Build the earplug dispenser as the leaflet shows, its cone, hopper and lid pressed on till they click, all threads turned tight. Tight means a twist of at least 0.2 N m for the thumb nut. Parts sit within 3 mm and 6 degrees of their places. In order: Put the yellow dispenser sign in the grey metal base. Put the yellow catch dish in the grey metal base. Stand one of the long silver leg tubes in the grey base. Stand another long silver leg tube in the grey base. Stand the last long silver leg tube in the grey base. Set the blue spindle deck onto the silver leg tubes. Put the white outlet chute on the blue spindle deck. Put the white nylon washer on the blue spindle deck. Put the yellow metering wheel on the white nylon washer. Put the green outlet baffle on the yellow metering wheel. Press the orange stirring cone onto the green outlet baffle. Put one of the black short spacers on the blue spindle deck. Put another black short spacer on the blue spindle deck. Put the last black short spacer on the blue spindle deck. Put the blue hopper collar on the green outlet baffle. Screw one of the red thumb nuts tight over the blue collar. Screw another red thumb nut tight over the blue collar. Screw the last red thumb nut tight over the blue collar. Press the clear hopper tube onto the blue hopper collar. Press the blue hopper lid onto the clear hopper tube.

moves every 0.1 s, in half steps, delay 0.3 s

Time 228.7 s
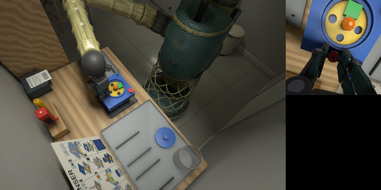C562 R468678344500600499582500442031e428624458

R502500500502582500500
R502498500502602500500
R500498498500604500500
R500498500500604500500
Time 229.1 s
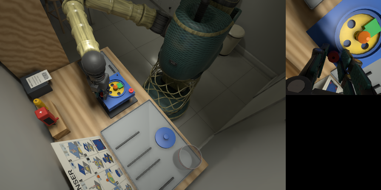C562 R467678344500600500590500457031e428623458

R502498500500604500500
R502498500500604500500
R502498500500604500493e514472503
R502498500500604500504
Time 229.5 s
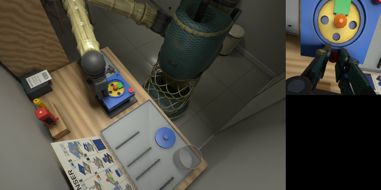C562 R467678344500600500533500405020e432616459

R502498500500604500500
R502498500502604500500
R502498500502604500500
R502498500502606500500
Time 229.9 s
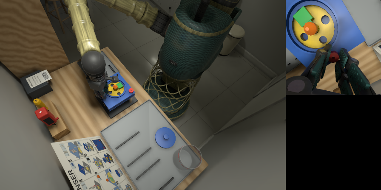C562 R467678344501600499456500410020e435610460

R502498500502608500500
R502498500502608500500
R504498500502610500500
R504498500502610500500
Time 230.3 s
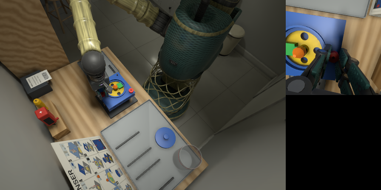C562 R467678344500600499405500470020e441601460

R504498500502608500500
R504498500502608500500
R504498500502610500500
R504498500502610500500
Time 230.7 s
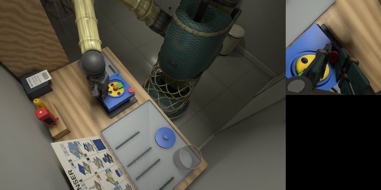C562 R467678344500600499414501550020e449591460

R504498500502610500500
R504498500502608500500
R504498500502608500500
R504498500502610500500
